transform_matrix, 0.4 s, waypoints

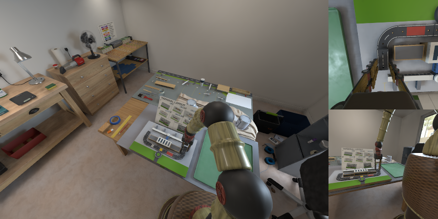R 527 68 70, 0 0 -100, 33 94 0, 35. Base. Camera 58 202 1051, 67 8 -73, 12 -99 0
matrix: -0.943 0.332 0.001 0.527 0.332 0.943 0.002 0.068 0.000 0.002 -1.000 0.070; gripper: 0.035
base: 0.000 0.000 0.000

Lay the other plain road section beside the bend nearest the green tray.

matrix: -0.943 0.333 0.001 0.527 0.333 0.943 0.001 0.067 0.000 0.001 -1.000 0.068; gripper: 0.026
